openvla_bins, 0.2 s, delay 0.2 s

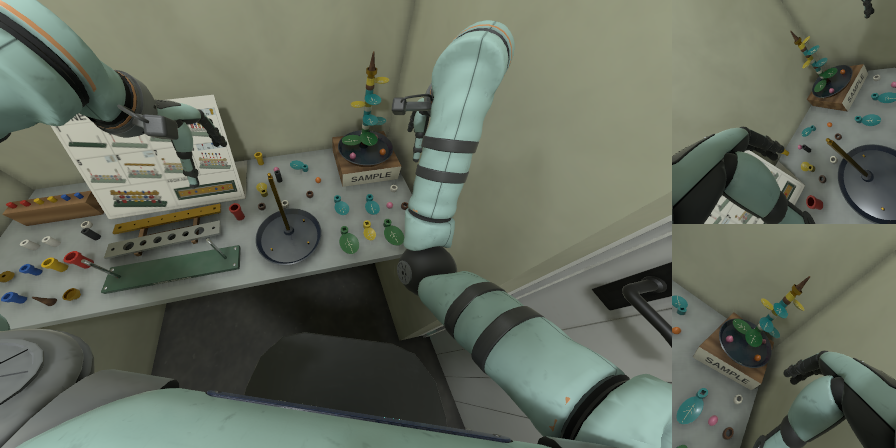R 167 -175 475, 1 56 83, 12 -83 55, 81, tips 13 -10 103, 18 89 104, 3 90 105. L -211 -105 369, 1 56 83, -12 83 -55, 81, tips 13 10 103, 18 -89 104, 3 -90 105. Base. Camera 573, -1 -56 -83

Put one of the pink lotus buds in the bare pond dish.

128 129 128 128 128 128 255 128 128 128 128 128 128 128 128 128 128 128 128 128 128 128 227 128 128 128 126 128 128 128 157 118 128 128 128
